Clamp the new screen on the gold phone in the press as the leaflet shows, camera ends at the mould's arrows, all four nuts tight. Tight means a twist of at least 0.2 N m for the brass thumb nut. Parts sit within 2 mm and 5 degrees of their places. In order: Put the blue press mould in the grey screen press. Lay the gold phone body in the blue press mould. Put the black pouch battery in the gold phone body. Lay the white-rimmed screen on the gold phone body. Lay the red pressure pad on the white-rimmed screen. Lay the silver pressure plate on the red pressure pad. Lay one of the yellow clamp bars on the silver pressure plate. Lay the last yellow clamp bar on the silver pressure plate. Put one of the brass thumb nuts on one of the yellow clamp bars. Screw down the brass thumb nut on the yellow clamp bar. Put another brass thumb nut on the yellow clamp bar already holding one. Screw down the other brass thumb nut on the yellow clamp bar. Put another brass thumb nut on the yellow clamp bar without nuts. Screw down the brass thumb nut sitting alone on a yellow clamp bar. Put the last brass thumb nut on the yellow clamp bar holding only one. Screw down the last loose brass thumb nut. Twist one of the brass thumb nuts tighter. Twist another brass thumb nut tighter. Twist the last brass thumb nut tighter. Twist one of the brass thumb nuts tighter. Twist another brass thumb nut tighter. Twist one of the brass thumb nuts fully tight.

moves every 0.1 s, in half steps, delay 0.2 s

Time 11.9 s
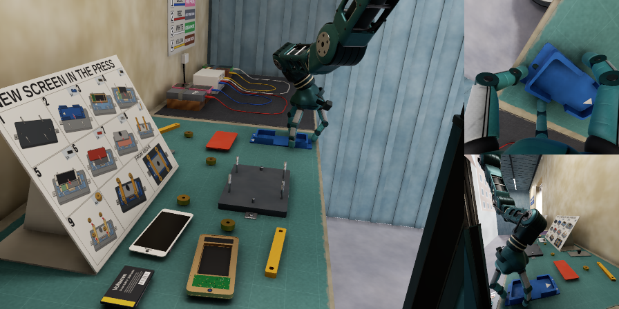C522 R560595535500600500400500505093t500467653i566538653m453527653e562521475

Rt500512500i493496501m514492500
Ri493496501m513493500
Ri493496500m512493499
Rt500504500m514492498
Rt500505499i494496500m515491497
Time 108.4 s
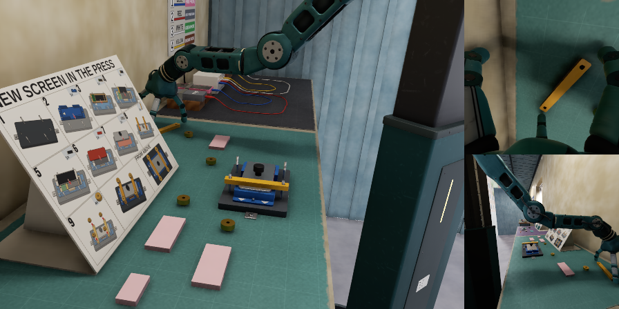C522 R446594551479597514582525448148t500409648i582547646m418548646e531530508

R490504500
Rt500490495
Rt500490495i494497505m506496505
Ri487492506m513492506
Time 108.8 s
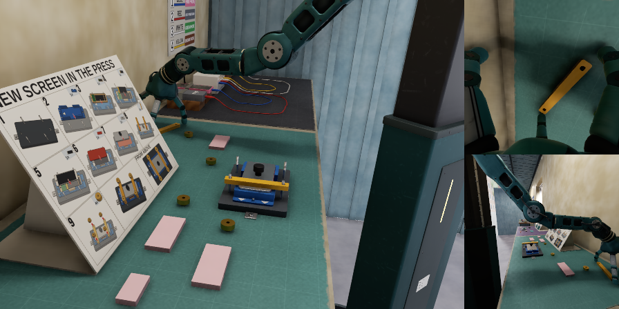C522 R446595551479597514582525448148t500408647i582547646m418548646e531530508

Ri489494505m511493505
Rm509495503
Ri494496501m511494503
Ri493496502m513492504
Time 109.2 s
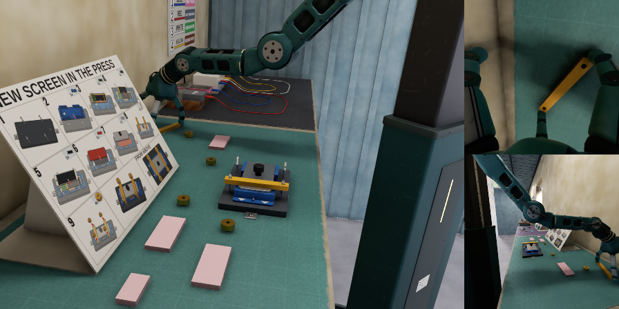C522 R447595551479597514582525448148t500407647i573542651m426543651e531530508

Rm512493504
Ri492495503m511494504
Rt500490495m510494504
hold
Rm510495503
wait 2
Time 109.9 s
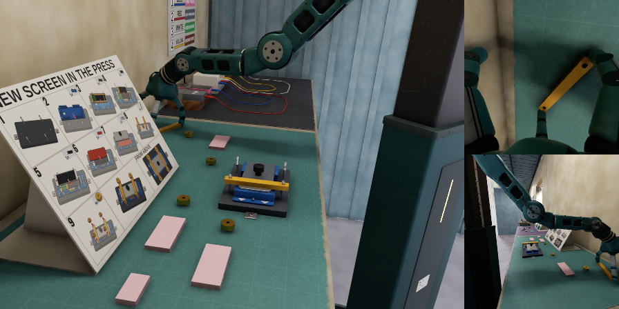C522 R447595551479597514581525448148t500407647i573542651m427542651e531530508

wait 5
R487490502
R490476500498500498500
R502462490500510498500
R521456476500520500500
R547466456500536500500t500494497
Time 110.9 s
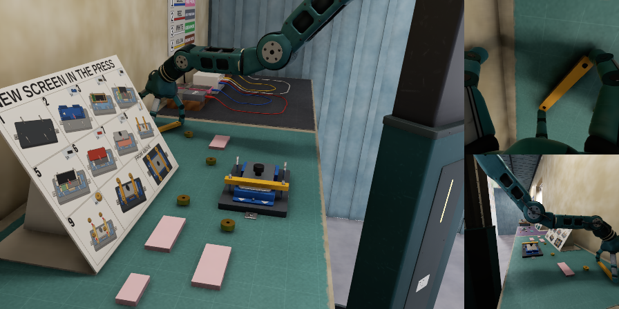C522 R447592551480597513581524446148t500407647i574543651m428542651e532530507

R566476443500550498500t500498499
R565482445500552500500
R555488456500546500500
R543494466500534498500
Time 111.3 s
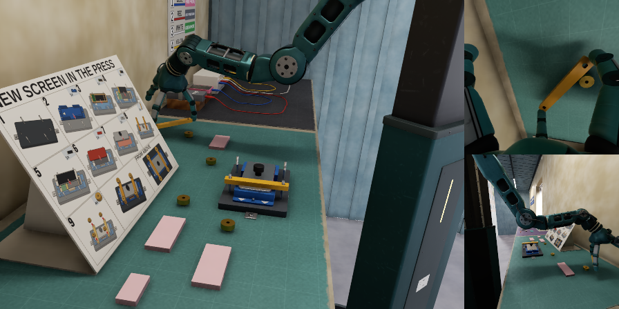C522 R457586541484597519562524425148t500398642i574543651m428542651e539537499

R531496475500524498500
R517496487500514498500
hold
hold
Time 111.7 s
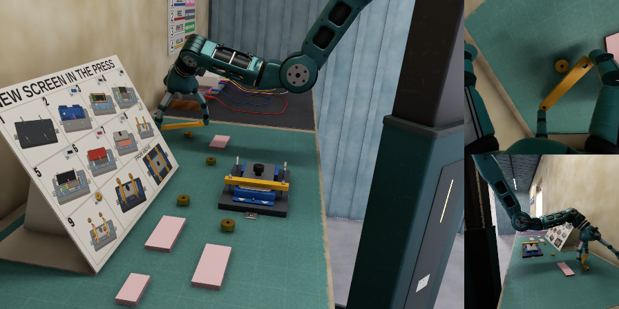C522 R466584535488597522543525413148t500397642i574543651m428542651e544540493

hold
B500500496
B500500486
B500500478
R502498500498500500500 B500500480
